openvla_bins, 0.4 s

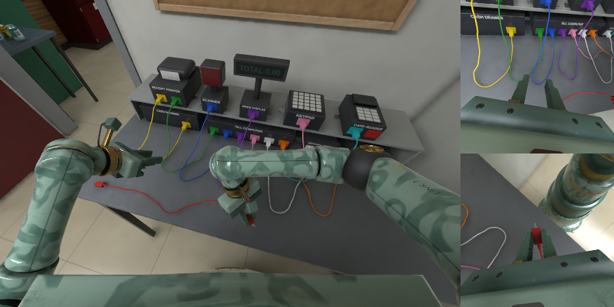R 55 192 527, 29 81 52, -77 52 -38, 18. L -232 10 531, 37 -4 93, 85 43 -32, 33. Base. Head 0 53. Camera 629, 0 -60 -80

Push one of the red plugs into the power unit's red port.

168 116 111 133 189 213 0 128 128 128 128 128 128 77 128 128 128 128 128
